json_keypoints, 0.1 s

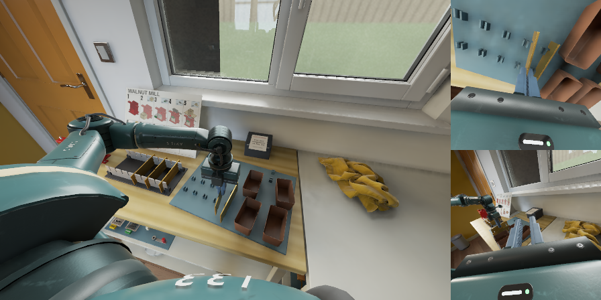R 428 -239 1062, 49 87 0, 87 -49 0, 16. L 390 232 871, 1 0 -100, 28 -96 0, 1. Base. Head 31 39. Camera 103 44 1325, 67 40 -63, 51 -86 0
{"right": {"points": [368.9, -343.1, 1061.2, 412.1, -229.6, 1061.7, 443.8, -247.6, 1061.6]}, "left": {"points": [389.6, 232.4, 990.6, 393.4, 222.2, 870.6, 387.4, 242.7, 870.6]}, "base": [0.0, 0.0, 0.000], "head": [0.541, 0.680]}

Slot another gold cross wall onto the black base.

{"right": {"points": [369.1, -343.2, 1060.8, 412.3, -229.8, 1061.4, 444.0, -247.7, 1061.3]}, "left": {"points": [390.4, 235.2, 1030.6, 393.9, 225.4, 910.6, 388.2, 245.0, 910.6]}, "head": [0.539, 0.680]}
